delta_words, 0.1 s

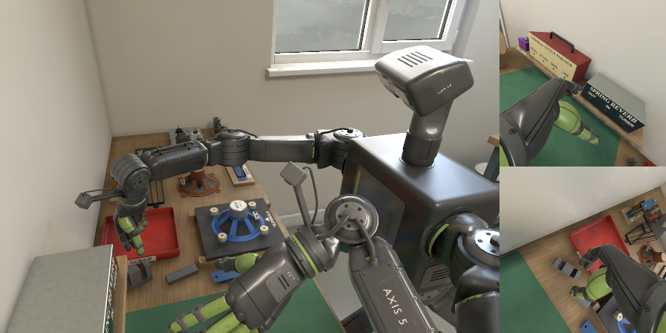R -272 580 618, 25 93 -27, -62 37 69, 46, tips 15 16 125, 24 77 125, 7 77 125, -10 40 66, -21 40 60. L -58 376 312, -77 56 31, 36 -1 93, 96, tips 15 12 123, 21 -106 124, 4 -106 125, -13 -107 122, -28 -104 102. Base. Camera 698, 1 49 87, 100 -2 0

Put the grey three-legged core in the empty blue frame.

R left 2 down 21 tipaway 0 open 1t500500500i500500500m500500500r500500501l500500500 L right 0 tipaway 0
